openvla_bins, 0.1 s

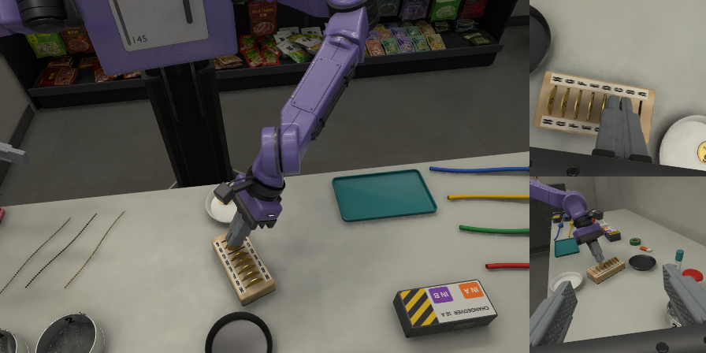R -434 1 619, 96 27 -6, -23 65 -72, 94. L -56 117 724, -40 77 50, -47 -64 61, 1. Camera 692, -5 -66 -75

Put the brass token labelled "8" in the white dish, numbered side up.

128 128 128 128 128 128 255 128 122 128 135 115 123 0
